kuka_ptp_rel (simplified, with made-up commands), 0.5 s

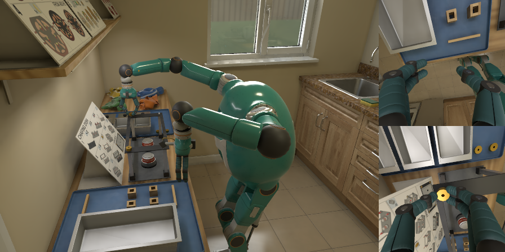R joints 107 61 -89 67 -72 89 33, 578 -295 187, 0 0 -100, -99 10 0, 15, tips 0 -16 145, 12 16 146, -12 15 146. L joints 86 98 -60 122 -72 93 -58, 360 342 200, 1 1 -100, -25 -97 -1, 57, tips 0 38 145, 12 -37 147, -12 -37 147. Torso joints 474. Base. Camera 456 1148 775, -13 -89 -43, -99 15 -1

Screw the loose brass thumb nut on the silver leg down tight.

R: PTP_REL {A1 2.13, A2 0.59, A3 -3.94, A4 0.20, A5 2.66, A6 -1.72, A7 58.88}
R: GRIP(0.5)
L: PTP_REL {A1 0.17, A2 0.10, A3 0.13, A4 0.09, A5 0.10, A6 0.09, A7 0.08}
L: GRIP(57.6)
